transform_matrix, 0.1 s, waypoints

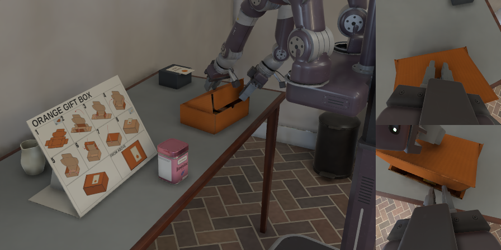R 401 -53 886, 51 27 -82, 48 -88 0, 20. L 522 -1 913, 54 -24 -80, -41 -91 0, 20. Base. Camera -436 1489 1579, 53 -74 -43, -81 -58 0
right matrix: 0.719 0.475 0.507 0.401 0.389 -0.880 0.274 -0.053 0.576 0.000 -0.817 0.886; gripper: 0.020
left matrix: 0.734 -0.408 0.544 0.522 -0.328 -0.913 -0.243 -0.001 0.595 0.000 -0.803 0.913; gripper: 0.020
base: 0.000 0.000 0.000

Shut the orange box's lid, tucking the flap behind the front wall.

right matrix: 0.716 0.473 0.514 0.371 0.387 -0.881 0.272 -0.067 0.581 0.003 -0.814 0.900
left matrix: 0.737 -0.410 0.538 0.516 -0.333 -0.912 -0.239 0.000 0.589 -0.003 -0.808 0.896
base: 0.000 0.000 0.001
